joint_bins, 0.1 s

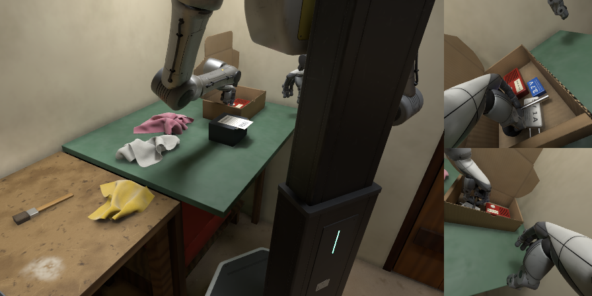R joints -17 14 -13 127 2 -72 14, 421 -290 913, 0 0 -100, 100 1 0, 63, tips 12 11 134, 25 90 135, 7 90 135, -11 91 132. L joints 27 11 -55 82 22 -51 11, 569 -62 835, 0 0 -100, -64 76 0, 0, tips 18 -42 122, 19 -60 124, 7 -48 70, -11 -45 61. Torso joints 914. Base. Camera -532 507 1350, 78 -38 -50, -43 -90 3

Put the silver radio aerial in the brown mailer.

128 128 128 128 128 128 128 155 128 128 128 128 128 128 128 128 128 128 128 128 128 128 128 127 128 129 128 1 128 128 128 128 128 128 128 128 128 128 128 128 128 128 128 128
